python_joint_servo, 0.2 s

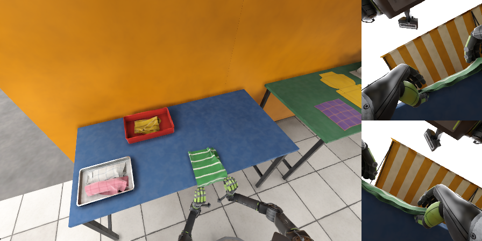R joints 38 20 -65 65 -138 -95 146, 511 -81 773, 69 21 69, -70 0 71, 23, tips 15 25 124, 21 62 126, 4 64 125, -13 65 121, -28 65 109. L joints 39 21 -67 64 -137 -97 149, 509 91 765, 68 -25 69, 71 -2 -71, 20, tips 15 -27 124, 21 -63 125, 4 -61 125, -12 -61 122, -28 -63 109. Torso joints 144. Base. Camera 144 341 1909, 64 -20 -74, -32 -95 -2
right.servo_j([0.666, 0.345, -1.134, 1.140, -2.403, -1.654, 2.552])
right.gripper.move(0.023)
right.move_thumb(0.015, 0.025, 0.124)
right.move_index(0.021, 0.062, 0.126)
right.move_middle(0.004, 0.064, 0.125)
right.move_ring(-0.013, 0.065, 0.121)
right.move_little(-0.028, 0.065, 0.109)
left.servo_j([0.676, 0.369, -1.163, 1.112, -2.395, -1.695, 2.606])
left.gripper.move(0.020)
left.move_thumb(0.015, -0.027, 0.124)
left.move_index(0.021, -0.063, 0.125)
left.move_middle(0.004, -0.061, 0.125)
left.move_ring(-0.012, -0.061, 0.122)
left.move_little(-0.028, -0.063, 0.109)
torso.move(0.144)
base.move(0.000, 0.000, 0.000)

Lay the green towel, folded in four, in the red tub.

right.servo_j([0.664, 0.343, -1.135, 1.135, -2.404, -1.658, 2.553])
right.gripper.move(0.015)
right.move_thumb(0.015, 0.029, 0.124)
right.move_index(0.021, 0.056, 0.126)
right.move_middle(0.004, 0.059, 0.125)
right.move_ring(-0.013, 0.060, 0.121)
right.move_little(-0.027, 0.060, 0.109)
left.servo_j([0.674, 0.369, -1.164, 1.112, -2.396, -1.696, 2.604])
left.gripper.move(0.012)
left.move_thumb(0.015, -0.031, 0.124)
left.move_index(0.021, -0.058, 0.125)
left.move_middle(0.004, -0.056, 0.125)
left.move_ring(-0.012, -0.056, 0.122)
left.move_little(-0.028, -0.058, 0.109)
